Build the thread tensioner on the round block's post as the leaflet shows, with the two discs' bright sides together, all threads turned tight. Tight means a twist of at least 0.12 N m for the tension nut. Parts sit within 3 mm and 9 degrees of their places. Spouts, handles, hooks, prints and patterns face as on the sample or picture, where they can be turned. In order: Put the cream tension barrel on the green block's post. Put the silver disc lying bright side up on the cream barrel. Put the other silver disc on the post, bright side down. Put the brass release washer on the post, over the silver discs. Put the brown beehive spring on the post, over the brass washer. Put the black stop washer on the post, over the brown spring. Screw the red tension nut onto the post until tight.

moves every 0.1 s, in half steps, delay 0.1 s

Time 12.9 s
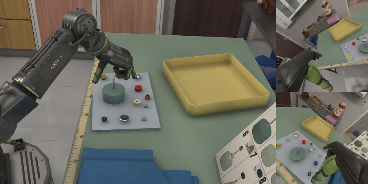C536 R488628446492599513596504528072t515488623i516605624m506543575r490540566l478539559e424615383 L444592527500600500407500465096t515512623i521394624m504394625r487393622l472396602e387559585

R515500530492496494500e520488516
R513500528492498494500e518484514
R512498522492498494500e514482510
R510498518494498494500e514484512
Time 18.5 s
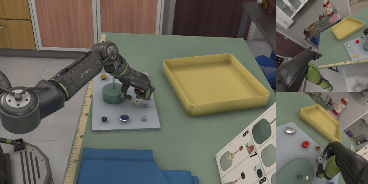C536 R505661462500600500598500519020t516522606i517572608m506543575r490540566l479539559e434620396 L440589536500600500407500465096t515512623i521394624m504394625r487393622l472396602e381560593

hold
R498506500
R500514500
R498520502
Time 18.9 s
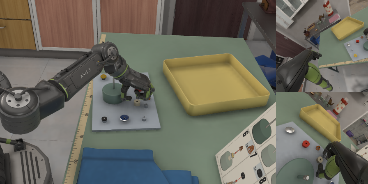C536 R505662462500600500598500519020t516522606i517572608m506543575r490540566l479539559e434620396 L440589537500600500407500465096t515512623i521394624m504394625r487393622l472396602e381560593

R498520502
R498516500
R498512500
R498508500
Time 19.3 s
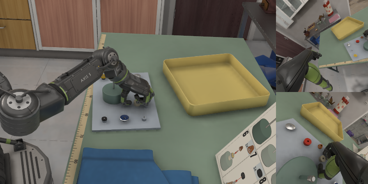C536 R505667462500600500598500519020t516522606i517572608m506543575r490540566l479539559e433622396 L440589537500600500407500465096t515512623i521394624m504394625r487393622l472396602e381560593

R498506502
hold
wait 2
R498498500t501505500i500496500
R498492502
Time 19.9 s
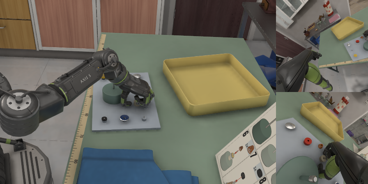C536 R505667462500600500598500519020t516522606i517572607m506543575r490540566l479539559e433622396 L440589536500600500407500465096t515512623i521394624m504394625r487393622l472396602e382560593

Ri501495500
R496492502i500496500
R496494500t500501500i500496500
Rt500497500i501496500
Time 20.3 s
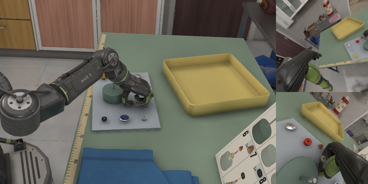C536 R505666462500600500598500519013t517527606i517566607m506543575r490540566l479539559e433622396 L440589537500600500407500465096t515512623i521394624m504394625r487393622l472396602e382560593

Ri501495500
hold
Rt500498500i500495500
Ri500495500
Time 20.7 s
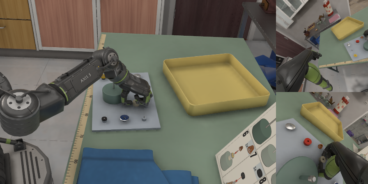C536 R505666462500600500598500519013t517524606i518561607m506543574r490540566l479539559e433622396 L440589537500600500407500465096t515512623i521394624m504394625r487393622l472396602e381560593

hold
Ri501495500
Rt500502499i500499499
Rt500506499i501497498m500500498r500500498l500500498
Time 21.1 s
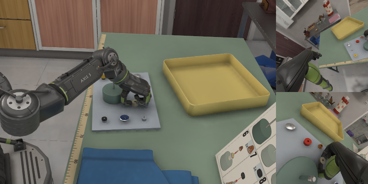C536 R505666462500600500598500519012t517523606i519557608m506543574r490540566l479539559e433622396 L440589537500600500407500465096t515512623i521394624m504394625r487393622l472396602e381560593

Rt500509498i501495496m500500497r500500497l501500497
Ri501493496
Rm500500497r500500497l501501497
Rt499501498i501493496m500500497r500500497
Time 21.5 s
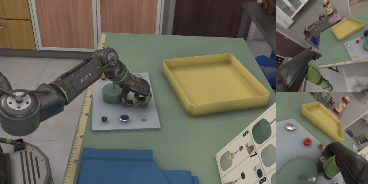C536 R505666462500600500598500519009t518528607i518560609m506543572r490540563l479539557e433622396 L440589537500600500407500465096t515512623i521394624m504394625r487393622l472396602e382560593

R498498500t499498498i501495497m500500497l500500498
R498492500m500500497r500500497l500500498
R498482502t499499499i501495497m500500497r500501498
R496468502t499501500i501496498m500500497r500501498l500501499
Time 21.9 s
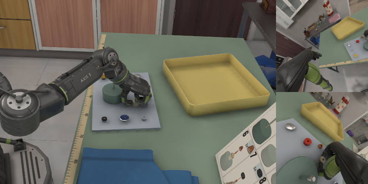C536 R505665462500600500598500519010t517526606i518559608m506543568r490540560l479540554e434622396 L440589536500600500407500465096t515512623i521394624m504394625r487393622l472396602e382560593

R492458504500498500500
R478444510500494500500
R462430519500490500500m500501499r500501499
R450422523500486500500
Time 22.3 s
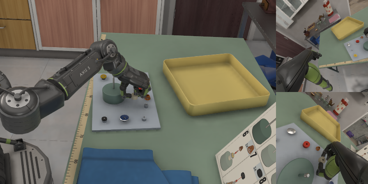C536 R502656463500600500598500522010t517526606i519559608m506543566r490541559l478541553e434618395 L440589536500600500407500465096t515512623i521394624m504394625r487393622l472396602e381560593

R444420525500484500500l500500499
R446426525500486500500t500502499i501495498l500501499e504472496
R452438523500488500500t500503498i501494497m500501499r499501499
R462456519500492502500t500504498r499501498l500501499
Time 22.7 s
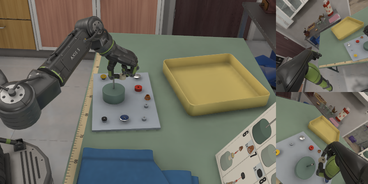C536 R491640468501600500595499532011t517526606i519559608m506544565r490542558l478541552e435613394 L440589537500600500407500465096t515512623i521394624m504394625r487393622l472396602e381560593

R470472515500494502500t500501499i501495498m500500498
R484488508i500496498m500499500r500500499
R494500502t499500499r500500501
R500504500l501499501
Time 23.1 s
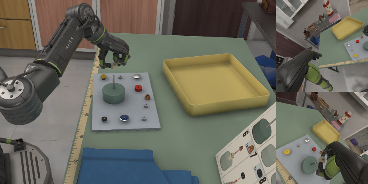C536 R486635470500600500593500536011t518526606i518559608m506544563r490542556l478542551e435612394 L440589537500600500407500464096t515512623i521394624m504394625r487393622l472396602e382560593

R500504500i501496498m500500501
hold
hold
R498498500
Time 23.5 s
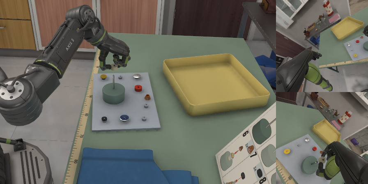C536 R486636470500600500593500536011t517526606i518559608m506544565r490542558l478541552e435612394 L440589536500600500407500465096t515512623i521394624m504394625r487393622l472396602e382560593

hold
hold
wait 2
R492516504
R488534506
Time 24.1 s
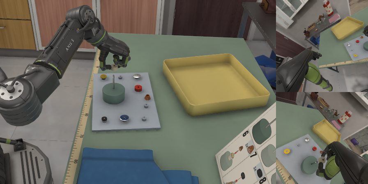C536 R486637470500600500593500536011t517526606i519559608m506544565r490542558l478541552e435613394 L440589537500600500407500465096t515512623i521394624m504394625r487393622l472396602e382560593

R492530504
R498512502
R502504500
R502504500
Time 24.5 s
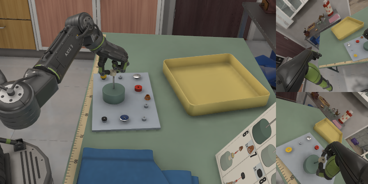C536 R485642471500600500593500536011t517526606i519559608m506544565r490542558l478541552e434614394 L440589536500600500407500465096t515512623i521394624m504394625r487393622l472396602e382560593

R498504500
R496502500
hold
R498498502
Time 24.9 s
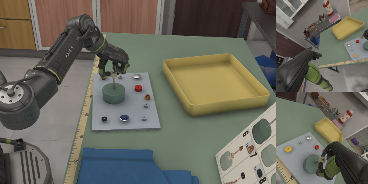C536 R486644470500600500593500536011t517525606i519559608m506544565r490542558l478541552e434615393 L440589536500600500407500465096t515512623i521394624m504394625r487393622l472396602e382560593

hold
hold
hold
R498502500
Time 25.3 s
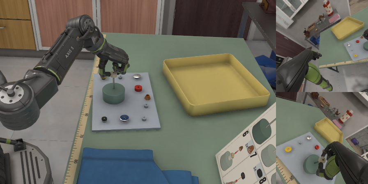C536 R486644471500600500593500536011t517525606i519559608m506544565r490542558l478541552e434615393 L440589537500600500407500465096t515512623i521394624m504394625r487393622l472396602e382560593

R498506502
R498508502
R498506502
R498504500
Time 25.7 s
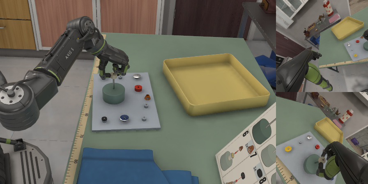C536 R486645471500600500593500536011t517525606i519559608m506544565r490542558l478541552e433615393 L440589536500600500407500465096t515512623i521394624m504394625r487393622l472396602e382560593

R498504500
Rt500501500
hold
hold
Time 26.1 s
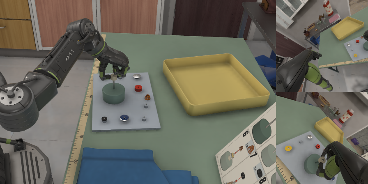C536 R486646471500600500593500536011t517525606i519559608m506544565r490542558l478541552e433616393 L440589537500600500407500465096t515512623i521394624m504394625r487393622l472396602e382560593

R496510502
R496524502
R496536500
R496540500
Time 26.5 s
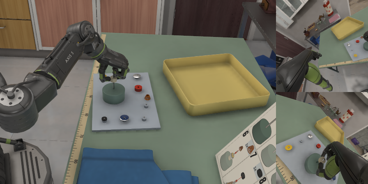C536 R486650471500600500593500536011t517525607i519559608m506544565r490542558l478541552e432617393 L440589536500600500407500464096t515512623i521394624m504394625r487393622l472396602e382560593

R498532502
R498520502
Rt501502499i501495498
R496500502t501503498i501495497m500501499r500500499l500501499
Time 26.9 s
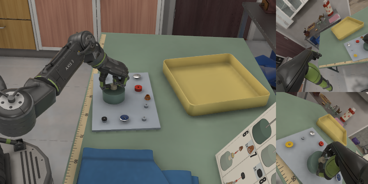C536 R486656471500600500594500535011t517525607i519559608m506544565r490542558l478541552e432619392 L440589536500600500407500465096t515512623i521394624m504394625r487393622l472396602e382560593

Ri501494497
Rt500504499r500501499
Rt500503499i501495498
R498498502500498500500t500501499i500498499r500500501
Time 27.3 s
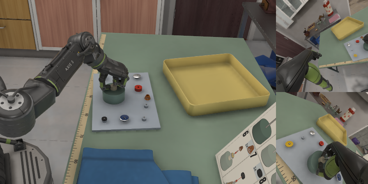C536 R486656470500600500594500535011t518526607i519559608m506545564r490543557l478542552e431619392 L440589536500600500406500465096t515512623i521394624m504394625r487393622l472396602e382560593

R498498502t500498500i500501500r500499501
Rt500496500i500503500
Rt499494500i500505500
Rt496491501i498513499m500500504r500500502l500499501
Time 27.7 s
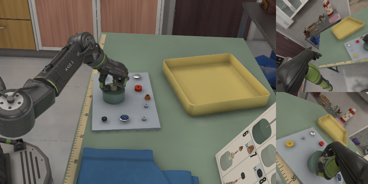C536 R486657471500600500593500536014t518524607i519561608m506545564r490542557l478542552e431619392 L440589537500600500407500464096t515512623i521394624m504394625r487393622l472396602e381560593

Rt498496500i498511500m500498508l501497503
Rt500503500i499505500m500499507r500498506l500499503
R496492502t501501499i499504500m500498509l501499505
R496480502m500500508r500500504l500499504
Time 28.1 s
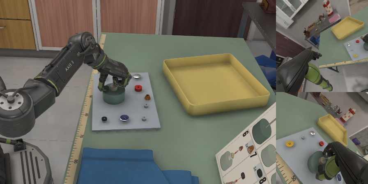C536 R486656471500600500593500536022t516520607i517571608m506544570r490541561l478540554e431619392 L440589536500600500407500464096t515512623i521394624m504394625r487393622l472396602e381560593

R498464502m500500507r500500502l501499504
R498446504m500501504r500500502l500500502
R500434508m500500503l500500502e516478514
R504432514m500500499l500500501e522474522
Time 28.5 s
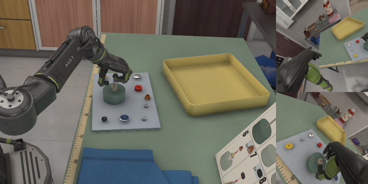C536 R486648471500600501593500536025t516519606i516574608m506544579r490540565l479539559e433616393 L440589536500600500407500465096t515512623i521394624m504394625r487393622l472396602e381560593

R521452534m500500496r500500501
R537482561m500500495
R545512577
R543530577498502498500
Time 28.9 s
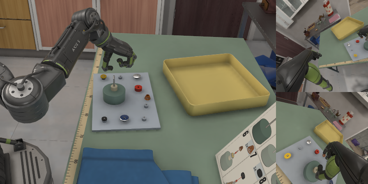C536 R492641480499600500593501536025t516519606i516574608m506544575r490540566l478539560e441616406 L440589536500600500407500464096t515512623i521394624m504394625r487393622l472396602e382560593

R539542573 L496498502
R539550569
R535552563
R529552553
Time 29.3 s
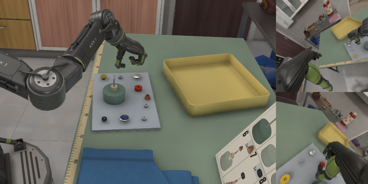C536 R501651496499600500593501536025t516519606i516574608m506544575r490540566l478539560e446620421 L440589537500600500407500465096t515512623i521394624m504394625r487393622l472396602e381560593

R521544536
R510532518
R502518504
hold
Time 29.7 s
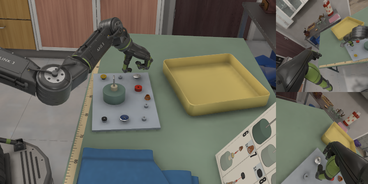C536 R505660503499600500593501536025t516519606i516574608m506544575r490540566l478539560e447624427 L440589537500600500407500465096t515512623i521394624m504394625r487393622l472396602e381560593

R498498500
hold
hold
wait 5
R500508498
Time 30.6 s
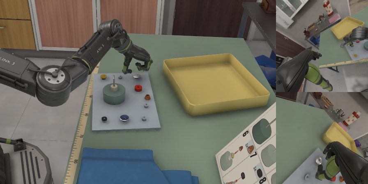C536 R505660503500600500593500535025t516519606i516574608m506544575r490540566l478539560e446624427 L440589537500600500407500465096t515512623i521394624m504394625r487393622l472396602e381560593

R500520496
R498526496e498506498
R498522500
R498510500
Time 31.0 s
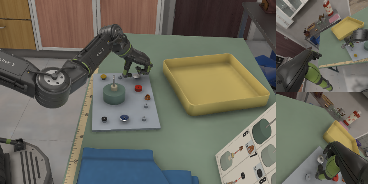C536 R505665502500600500594500535025t516519606i516574608m506544575r490540566l478539560e446625426 L440589537500600500407500465096t515512623i521394624m504394625r487393622l472396602e381560593

hold
hold
R498498502
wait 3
Rt501505500i501495500
R496496502
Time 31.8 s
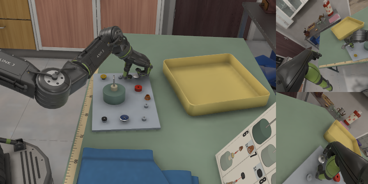C536 R505666502500600500594500535024t516519606i516574608m506544575r490540566l478539560e446625426 L440589537500600500407500465096t515512623i521394624m504394625r487393622l472396602e381560593

Rt500504500i500495500
Ri500495500
Rt500501500i501495500
Rt501503500i501495500
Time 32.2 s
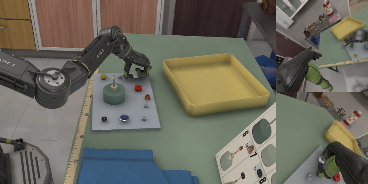C536 R505665502500600500594500535017t517523606i517567608m506544575r490540566l478539560e446625426 L440589537500600500407500465096t515512623i521394624m504394625r487393622l472396602e381560593

Rt501504500i501495500
Rt500504500i500497500
R498498500t500502500i499500500
Rt500502499i500496498m500500499r500500499
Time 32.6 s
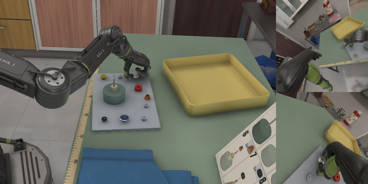C536 R505665502500600500594500535013t517526607i518565608m506544575r490540566l478539560e446625426 L440589537500600500407500465096t515512623i521394624m504394625r487393622l472396602e381560593

Rt500502498m500500497r500500497l501500498
Rt500504499i501494498
Rt500503499m500500497r500500497l501500497
Rm500500497r500501498l500501498
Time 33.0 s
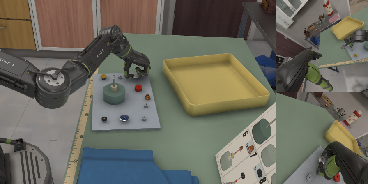C536 R505665502500600500594500535011t517527606i518563608m506544572r490540563l479539557e446625426 L440589537500600500407500465096t515512623i521394624m504394625r487393622l472396602e381560593

Rr500501498
Rl500501499
hold
hold
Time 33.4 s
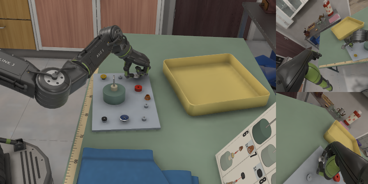C536 R505665502500600500594500535010t518528606i518564608m506544569r490541562l479540556e446625426 L440589537500600500407500465096t515512623i521394624m504394625r487393622l472396602e381560593

R498494500
R498486500
R498472498
R494462492
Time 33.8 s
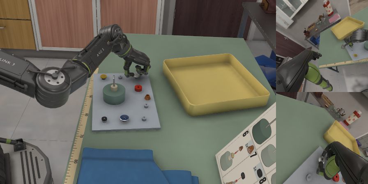C536 R505663502500600500594500535010t518528607i518563608m506544569r490541561l479540556e446624426 L440589537500600500407500464096t515512623i521394624m504394625r487393622l472396602e381560593

R480456474t500503498i501494498
R463454455
R451450437
R445450429
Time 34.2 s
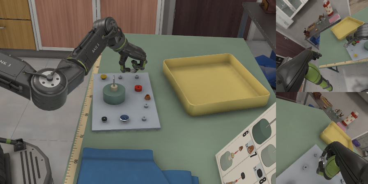C536 R498653493500600500594500535009t518529606i518563608m506544569r490541561l479540556e444621416 L440589537500600500407500465096t515512623i521394624m504394625r487393622l472396602e381560593

R443448425e473472418
R445450427500500502500
R449452435
R455462443
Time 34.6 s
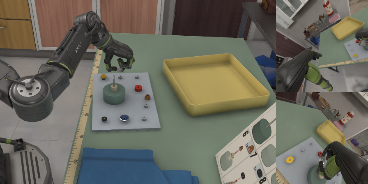C536 R487643478501600500594499535009t518529606i518563608m506544569r490541561l479540556e438616400 L440589537500600500407500465096t515512623i521394624m504394625r487393622l472396602e381560593

R469476457
R481492470
R494500484
R500504494
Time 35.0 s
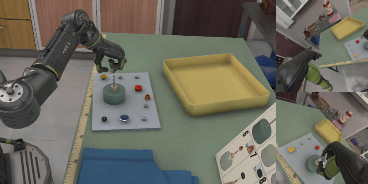C536 R483641471500600500593500536009t518529606i518563608m506544569r490541561l479540556e433614393 L440589537500600500407500465096t515512623i521394624m504394625r487393622l472396602e381560593

R502504500
R500502500
R500500500
R500500500
